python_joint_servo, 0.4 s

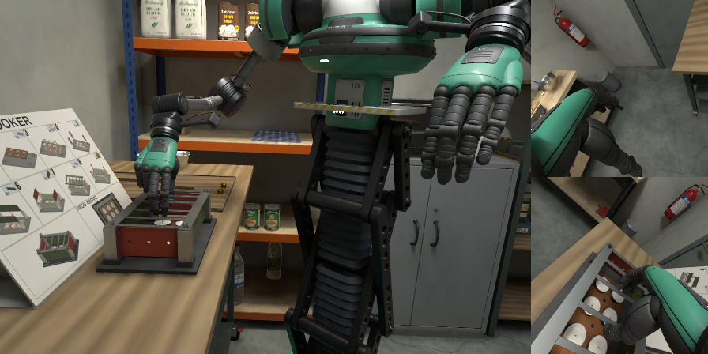R joints 7 38 -25 103 46 -56 -17, 439 -180 948, 2 -1 -100, 75 66 0, 57, tips 16 12 125, 23 83 125, 6 83 125, -10 43 56, -22 42 51. L joints -13 48 15 130 42 -79 20, 393 336 1113, 0 1 -100, -100 1 0, 96, tips 15 12 123, 21 -106 124, 4 -106 125, -13 -107 122, -28 -104 102. Torso joints 462. Base. Camera 852 445 1191, -74 -63 -24, -66 75 3
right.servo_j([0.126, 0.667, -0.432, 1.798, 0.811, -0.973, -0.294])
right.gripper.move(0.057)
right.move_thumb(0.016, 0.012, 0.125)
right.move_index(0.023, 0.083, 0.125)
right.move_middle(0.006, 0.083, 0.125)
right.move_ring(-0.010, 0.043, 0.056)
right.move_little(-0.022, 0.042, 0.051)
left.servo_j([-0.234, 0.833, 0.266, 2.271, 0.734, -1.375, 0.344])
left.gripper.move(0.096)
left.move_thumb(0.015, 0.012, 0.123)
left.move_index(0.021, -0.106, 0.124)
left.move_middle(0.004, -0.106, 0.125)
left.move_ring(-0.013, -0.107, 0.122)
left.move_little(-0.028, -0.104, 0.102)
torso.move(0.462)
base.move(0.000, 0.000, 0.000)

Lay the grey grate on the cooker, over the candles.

right.servo_j([0.127, 0.667, -0.431, 1.800, 0.811, -0.975, -0.293])
right.gripper.move(0.060)
right.move_thumb(0.016, 0.009, 0.125)
right.move_index(0.024, 0.086, 0.126)
right.move_middle(0.006, 0.086, 0.125)
right.move_ring(-0.010, 0.043, 0.055)
right.move_little(-0.021, 0.042, 0.051)
